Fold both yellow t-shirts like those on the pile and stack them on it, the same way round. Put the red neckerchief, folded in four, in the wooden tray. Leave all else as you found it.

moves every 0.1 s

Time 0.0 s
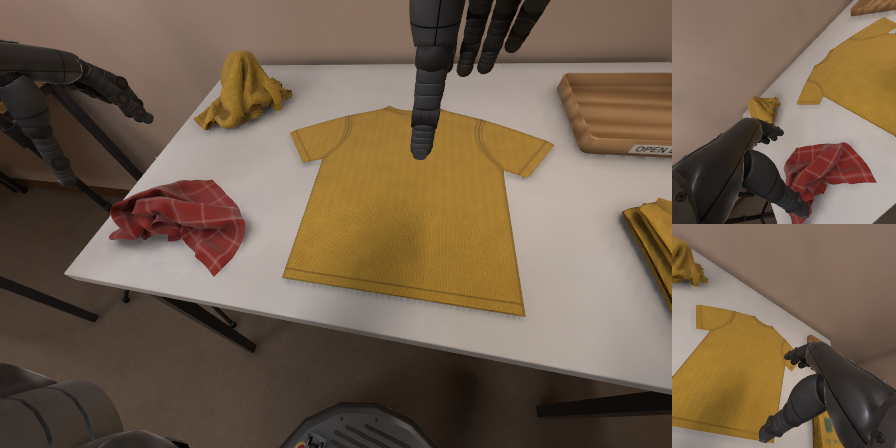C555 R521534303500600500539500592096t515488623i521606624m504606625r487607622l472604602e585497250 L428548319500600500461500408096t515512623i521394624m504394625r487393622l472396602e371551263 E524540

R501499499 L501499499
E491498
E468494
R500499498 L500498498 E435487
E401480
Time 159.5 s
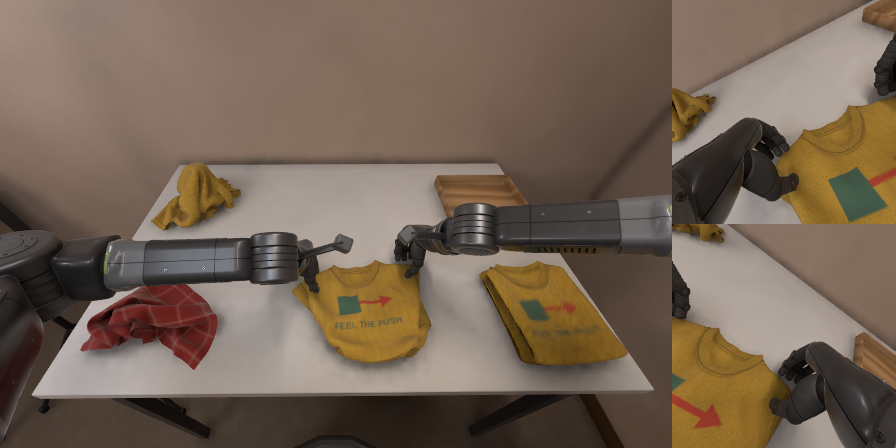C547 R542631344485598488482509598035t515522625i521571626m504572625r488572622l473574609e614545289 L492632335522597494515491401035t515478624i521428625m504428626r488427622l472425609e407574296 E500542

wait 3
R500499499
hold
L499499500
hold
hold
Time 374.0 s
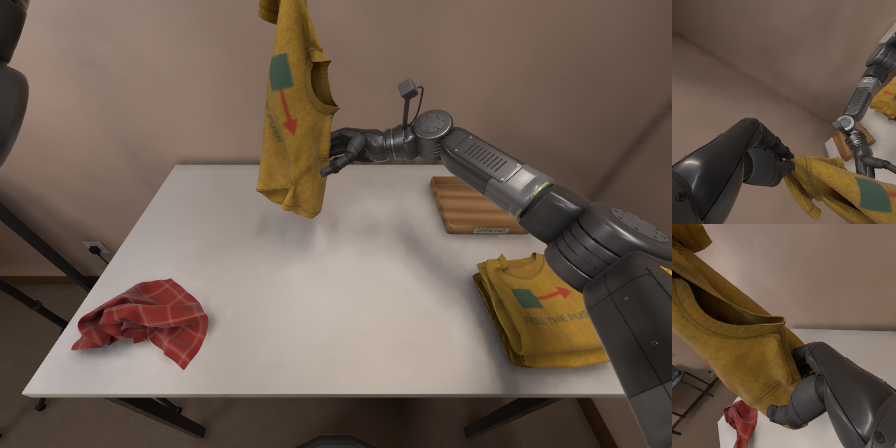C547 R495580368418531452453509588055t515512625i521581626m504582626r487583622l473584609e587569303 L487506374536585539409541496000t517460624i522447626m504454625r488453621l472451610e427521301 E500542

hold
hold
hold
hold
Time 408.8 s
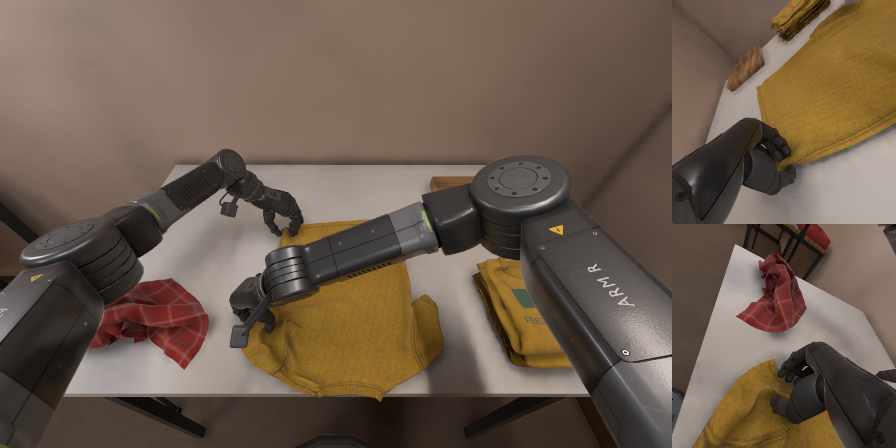C546 R465637312505600491412508546027t515525624i521566625m504566625r487566622l472568609e558557310 L470638374501600500401501489016t515469624i521436625m504439625r487438622l472436609e424575303 E500542

R504501497t500503500i500495500m500496500r500495500l500495500 L501500499t500496500i500503500m500504500r500505500l500505500
R504501497t500504500i500495500m500496500r500495500l500495500 L502500499t500495500i500503500m500504500r500505500l500505500
Rt500504500i500495500m500496500r500495500l500495500 Li500503500m500504500r500505500l500505500
R504500498t500504500i500495500m500496500r500495500l500495500 L501500499t500495500i500503501m500504501r500505500l500505500
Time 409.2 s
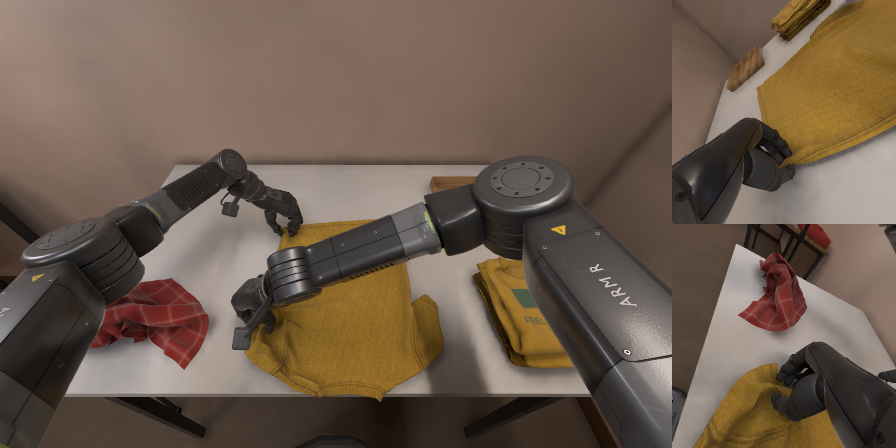C546 R466637311505600491412508546017t515529624i521560625m504561625r487560622l472562609e558557310 L471638374501600500401501489008t515465625i521440625m504444625r487444622l472443609e424575303 E500542

R504500498t500504500i500495500m500496500r500495500l500495500 L501500499t500495500i500503501m500504501r500505500l500505500
R504500498t500504500i500495500m500496501r500495500l500495500 Lt500494500i500504500m500505500r500505500l500505500
R503500498t500504500i500495500m500496501r500494500l500495500 L501501499t500494500i500506500m500506500r500506500l500505500
Rt500504500i500495500m500496500r500494500l500495500 L501501499t500492499i500506499m500506499r500505500l500505500
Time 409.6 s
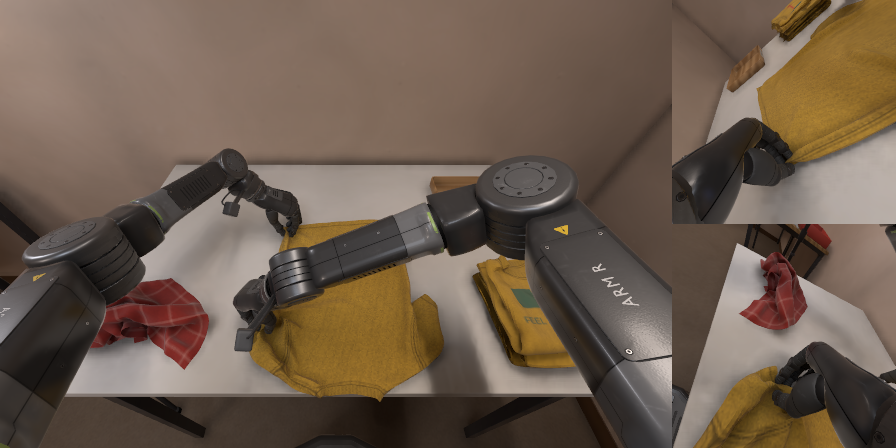C546 R467637311505600491412508546007t516534624i521554626m504556625r487554622l472556609e559557310 L472637375501600500401501489001t515462626i521444626m504448626r487451622l472449609e424575303 E500542

R502500499t500504500i500495500m500495500r500494500l501495500 Li500507499m500506499
Rt499505500i500494499m500495500r500494500l501495500 Lt500496498i500508499m500501499
Rt499505500i500494498l500495500
Rt499507499m500495500 Lt501488496i499506498m501504498
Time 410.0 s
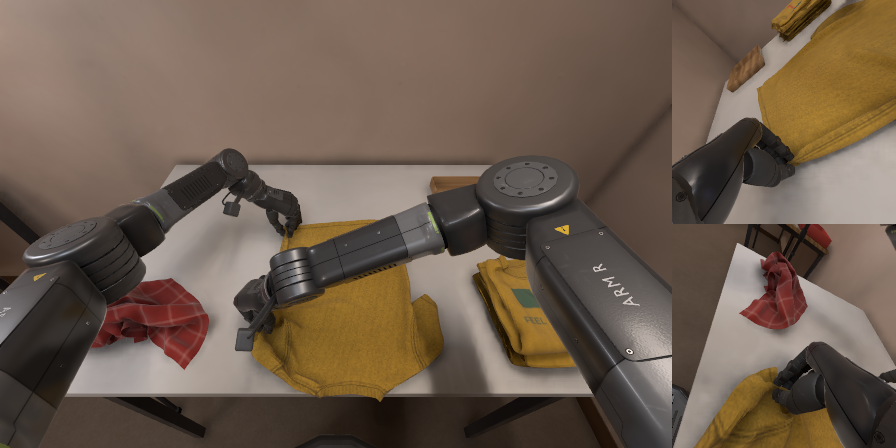C546 R467638311505599491412508546001t515535625i521550625m504551625r487548622l472550609e559557310 L472638375501600500401501489001t515464626i522448626m504449625r487453622l472451609e424575304 E500542

Rt500503499i500496499m500495500 Lt503471489i498512494m501508497
Rt501519494i499491497m500496498 Lt505457479i497519490m501512495
Rt503534485i498482492m501493495 Lt506454474i498523488m501514493
Rt506545475i497476488m501490493
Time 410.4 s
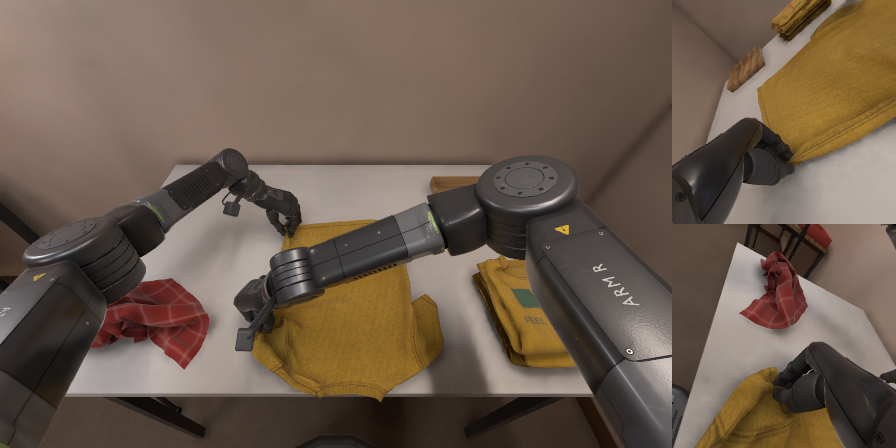C546 R467638311505599491412509546000t515536625i521550626m505549625r487547622l472549609e559557310 L472637375501600500401501489000t515461625i521446626m504449626r487453622l472451609e424575304 E500542

Li497524488
hold
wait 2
R502494499501499500500 L500499499
R504489499501497501500 L501496499e501494502
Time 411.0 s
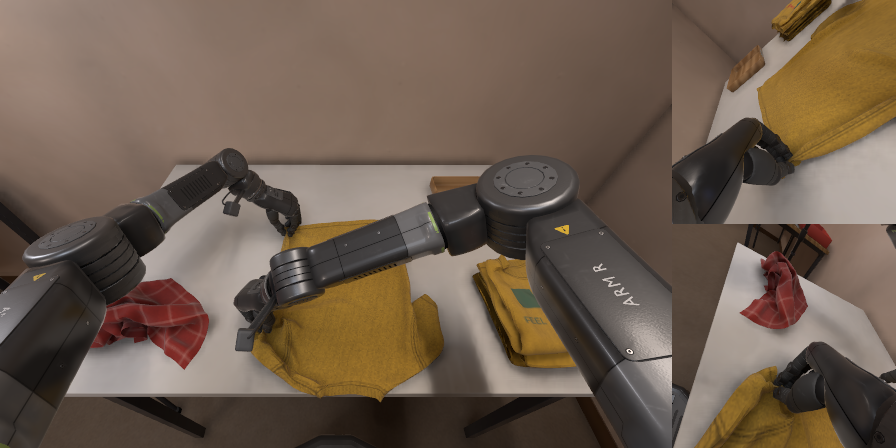C546 R467638311505599491412509546000t515537625i521550626m505549625r487547622l472549609e560557310 L472637375501600500401501489000t515461625i521446626m505449626r487453622l472451609e424575304 E500542

R506485499501496501500 L501493499e500493502
R506484499501496501500 L501491499
R506484498501496501500 L502491498
R505485499501496501500 L502490498
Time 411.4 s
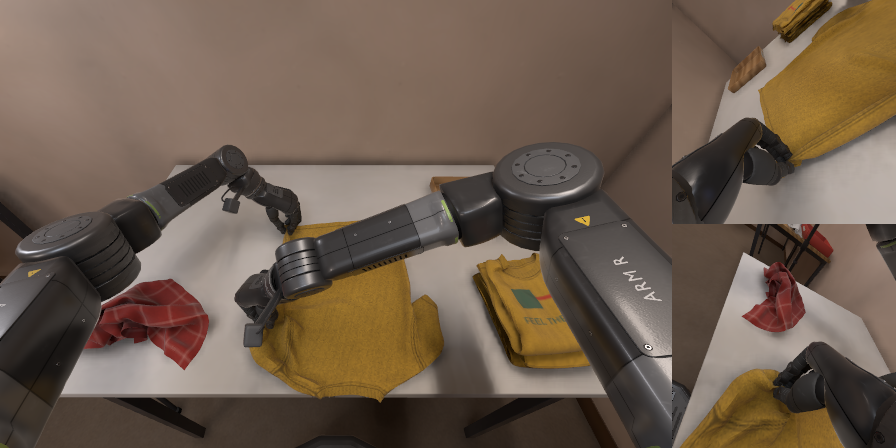C546 R469632311505600493409507542000t515537625i521550626m505549625r487547622l472549609e563552310 L472636375500600500401500489000t515461625i521446626m505449627r487453622l472451609e423573304 E500542

R505486499501496501500e506487500 L502491499
R505486499501497501500 L501492499
R504491499 L501495499
R502495499 L501496499
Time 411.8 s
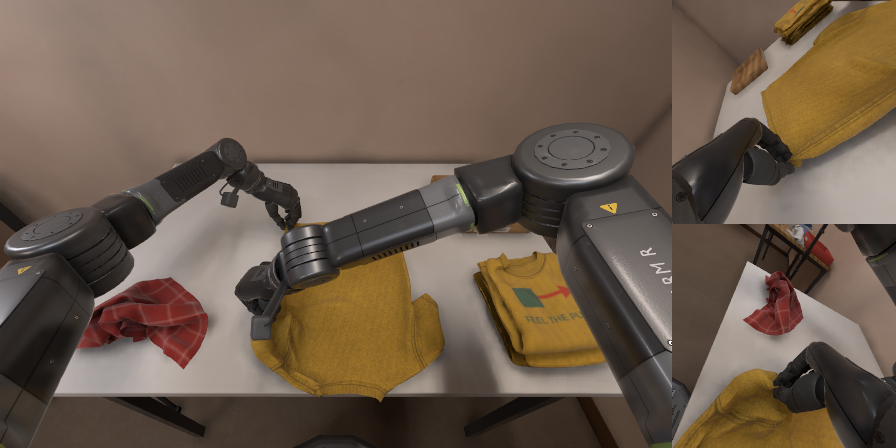C547 R471626310504600495407505537000t515537625i521550626m505549625r487547622l472549609e565547310 L472632374500600500401500489000t515461625i521446626m505448627r487453622l472451609e422571303 E500542

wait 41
Rt506542476
hold
hold
hold
hold
hold
hold
hold
hold
R503496499501498500500 L501497499
